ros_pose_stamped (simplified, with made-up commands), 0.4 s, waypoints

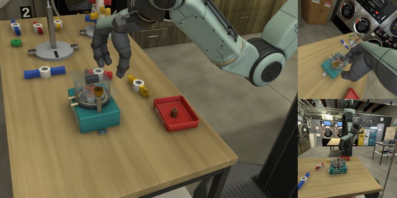R 652 -127 201, 2 -4 -100, 34 -94 5, 42, tips 19 25 148, 30 87 150, 8 87 150, -13 48 80. Camera 837 472 567, -35 -72 -59, -92 39 8
pose: {position: {x: 0.6520, y: -0.1272, z: 0.2011}, orientation: {x: 0.985, y: 0.173, z: 0.006, w: 0.023}}
gripper: {position: 0.0422}
thumb: {thumb_x: 0.0191, thumb_y: 0.0254, thumb_z: 0.1485}
index: {index_x: 0.0304, index_y: 0.0865, index_z: 0.1498}
middle: {middle_x: 0.0078, middle_y: 0.0868, middle_z: 0.1498}
ring: {ring_x: -0.0132, ring_y: 0.0482, ring_z: 0.0797}

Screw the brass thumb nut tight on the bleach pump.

pose: {position: {x: 0.6276, y: -0.1222, z: 0.2258}, orientation: {x: 0.961, y: 0.277, z: 0.007, w: 0.023}}
thumb: {thumb_x: 0.0190, thumb_y: 0.0256, thumb_z: 0.1485}
index: {index_x: 0.0304, index_y: 0.0871, index_z: 0.1498}
middle: {middle_x: 0.0078, middle_y: 0.0873, middle_z: 0.1499}
ring: {ring_x: -0.0132, ring_y: 0.0481, ring_z: 0.0791}
